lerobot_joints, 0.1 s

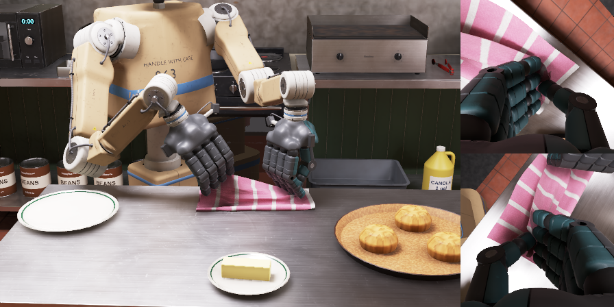R joints 25 28 117 54 -108 41, 528 -201 976, 28 40 -87, 96 -19 22, 0, tips 0 -17 180, 43 3 183, 14 3 183, -14 3 183, -43 3 183. L joints 67 -10 48 7 -109 -71, 646 -35 947, -2 -2 -100, 14 99 -2, 0, tips 0 16 180, 43 -4 184, 14 -4 184, -14 -4 184, -43 -4 184. Torso joints 528. Camera 1705 -1188 1592, -70 62 -34, 67 75 -1
{"right_j1.pos": 25.0, "right_j2.pos": 28.1, "right_j3.pos": 116.6, "right_j4.pos": 54.0, "right_j5.pos": -107.7, "right_j6.pos": 41.4, "right_grip.pos": 0, "right_thumb_x.pos": 0.0, "right_thumb_y.pos": -16.7, "right_thumb_z.pos": 180.0, "right_index_x.pos": 42.7, "right_index_y.pos": 3.2, "right_index_z.pos": 183.4, "right_middle_x.pos": 14.2, "right_middle_y.pos": 3.2, "right_middle_z.pos": 183.4, "right_ring_x.pos": -14.2, "right_ring_y.pos": 3.2, "right_ring_z.pos": 183.4, "right_little_x.pos": -42.7, "right_little_y.pos": 3.1, "right_little_z.pos": 183.3, "left_j1.pos": 67.2, "left_j2.pos": -9.5, "left_j3.pos": 48.2, "left_j4.pos": 7.0, "left_j5.pos": -108.9, "left_j6.pos": -70.9, "left_grip.pos": 0, "left_thumb_x.pos": 0.0, "left_thumb_y.pos": 15.6, "left_thumb_z.pos": 180.2, "left_index_x.pos": 42.7, "left_index_y.pos": -4.4, "left_index_z.pos": 183.6, "left_middle_x.pos": 14.2, "left_middle_y.pos": -4.5, "left_middle_z.pos": 183.6, "left_ring_x.pos": -14.2, "left_ring_y.pos": -4.5, "left_ring_z.pos": 183.6, "left_little_x.pos": -42.7, "left_little_y.pos": -4.4, "left_little_z.pos": 183.6, "t1.pos": 527.8}

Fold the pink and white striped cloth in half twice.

{"right_j1.pos": 23.7, "right_j2.pos": 26.7, "right_j3.pos": 117.7, "right_j4.pos": 53.8, "right_j5.pos": -108.0, "right_j6.pos": 41.4, "right_grip.pos": 0, "right_thumb_x.pos": 0.0, "right_thumb_y.pos": 5.2, "right_thumb_z.pos": 169.7, "right_index_x.pos": 42.7, "right_index_y.pos": -6.7, "right_index_z.pos": 178.9, "right_middle_x.pos": 14.2, "right_middle_y.pos": -6.7, "right_middle_z.pos": 178.9, "right_ring_x.pos": -14.2, "right_ring_y.pos": -6.7, "right_ring_z.pos": 178.9, "right_little_x.pos": -42.7, "right_little_y.pos": -6.7, "right_little_z.pos": 178.8, "left_j1.pos": 64.6, "left_j2.pos": -9.7, "left_j3.pos": 52.7, "left_j4.pos": 5.6, "left_j5.pos": -111.6, "left_j6.pos": -71.9, "left_grip.pos": 0, "left_thumb_x.pos": 0.0, "left_thumb_y.pos": -7.5, "left_thumb_z.pos": 168.9, "left_index_x.pos": 42.7, "left_index_y.pos": 5.7, "left_index_z.pos": 179.0, "left_middle_x.pos": 14.2, "left_middle_y.pos": 5.7, "left_middle_z.pos": 179.0, "left_ring_x.pos": -14.2, "left_ring_y.pos": 5.7, "left_ring_z.pos": 179.0, "left_little_x.pos": -42.7, "left_little_y.pos": 5.7, "left_little_z.pos": 179.0, "t1.pos": 527.9}
